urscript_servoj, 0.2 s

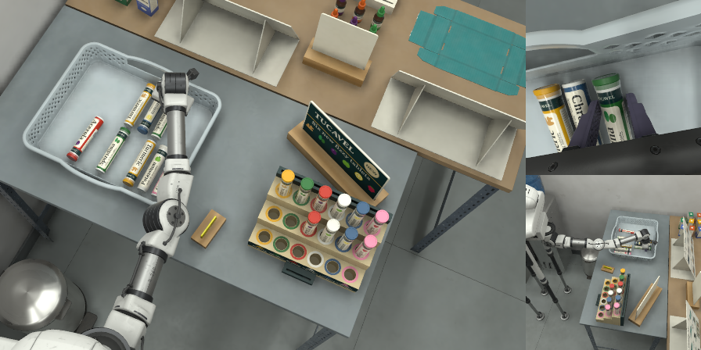R joints 10 79 -55 31 -120 84 28, 991 72 881, 18 16 -97, -20 -96 -19, 35. Torso joints 646. Base. Camera 193 -250 2494, 37 1 -93, 20 -98 7
servoj([0.1685, 1.3727, -0.9627, 0.5389, -2.0928, 1.4732, 0.4870])
rq_move(174)
set_torso([0.646])
set_base([0.000, 0.000, 0.0000])

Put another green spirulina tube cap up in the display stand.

rq_move(255)
set_base([0.000, 0.000, 0.0002])
